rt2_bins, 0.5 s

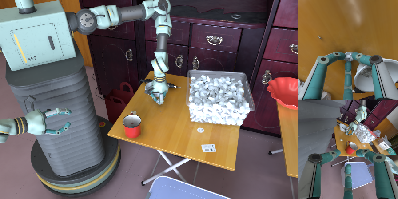R 339 19 767, -26 90 -34, 95 29 5, 46, tips 0 -31 147, 27 16 146, -27 16 147. L 198 504 567, -8 1 -100, -66 -75 5, 19, tips 0 19 145, 14 -8 145, -15 -9 145. Camera 1108 68 1410, -71 29 -64, 41 91 -3

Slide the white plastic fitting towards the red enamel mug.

0 128 128 128 128 128 128 172 128 128 128 128 128 128 128 128 128 128 128 128 128 128 128 219 128 126 127 126 130 128 129 129 128
